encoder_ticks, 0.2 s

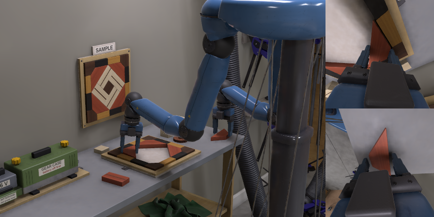R joints 9 -12 119 0 -107 -107, 354 -258 28, 0 0 -100, 99 14 0, 68. L joints -3 13 93 -5 -102 137, 526 214 38, 7 8 -99, 70 71 10, 54. Torso joints 752. Base. Camera -868 1646 852, 61 -73 -30, -76 -64 0
2149,1916,3401,2049,826,833,68,2019,2191,3109,1995,890,3608,54,752,0,0,2048

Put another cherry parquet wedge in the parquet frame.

2148,1917,3400,2049,825,833,28,2019,2191,3107,1995,891,3608,69,752,0,0,2048
